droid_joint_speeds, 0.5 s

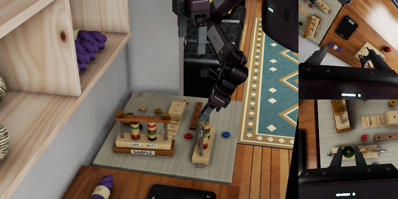R joints 30 37 -93 117 22 -95 -82, 338 -99 162, 43 -27 -87, -53 -85 0, 30. L joints 148 21 -133 89 -78 52 142, 505 176 585, 0 0 -100, 0 100 0, 110. Torso joints 930. Base. Camera 902 1121 1014, -25 -83 -50, -95 31 -4

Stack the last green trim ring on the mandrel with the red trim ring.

[0.01, -0.07, 0.00, -0.04, -0.02, -0.04, 0.02, 1.00, 0.00, 0.00, 0.00, -0.01, 0.00, 0.00, 0.00, 0.00, 0.000, 0.000, 0.000, 0.000]
